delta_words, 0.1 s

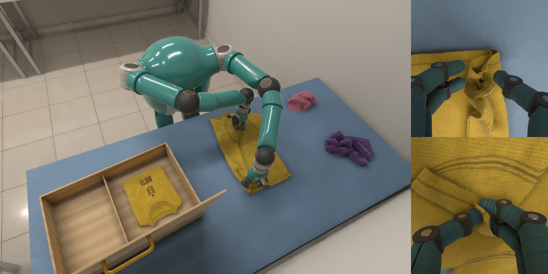R 228 1001 772, 0 100 -1, -37 1 93, 0, tips 0 -4 142, 12 8 145, -12 6 144. L 267 986 436, 1 100 -5, -96 0 -27, 33, tips 0 25 146, 12 -25 146, -12 -25 147. Base. Camera 1030, 4 82 57, 100 -5 0

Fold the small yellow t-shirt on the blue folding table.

Rt500519488i500481491m500483491 L left 1 up 11 away 2 tipaway 2 cw 3 tipleft 1 close 5t500497499i500502500m500502500 B500500500
